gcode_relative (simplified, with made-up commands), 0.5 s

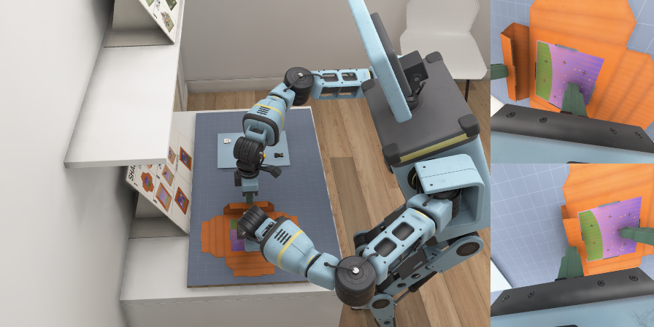R 559 51 71, 1 3 -100, -3 100 3, 0. L 558 175 27, 3 -42 -91, -2 91 -42, 0. Base. Camera 571 1129 1279, 0 -72 -70, -100 3 -2

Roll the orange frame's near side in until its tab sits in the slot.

T1 G91 G1 X-0.5 Y5.1 Z-23.5 A0.7 B0.1 C-0.1 S0.0
